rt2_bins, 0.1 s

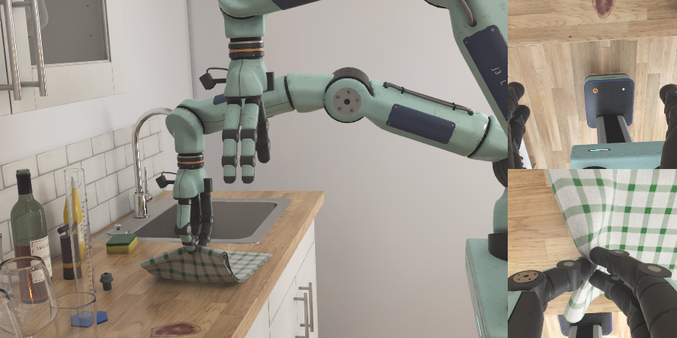R 786 -150 1012, 2 2 -100, -14 -99 -2, 0, tips 0 -12 177, 15 6 178, -15 6 179. L 566 140 1253, 0 0 -100, 0 -100 0, 152, tips 0 92 177, 15 -91 178, -15 -91 178. Camera 281 1254 1451, 24 -95 -18, -97 -24 -5

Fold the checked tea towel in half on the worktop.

0 126 113 136 139 127 128 255 128 128 128 128 128 128 128 128 128 128 128 128 128 128 128 0 128 128 128 128 128 128 128 128 128
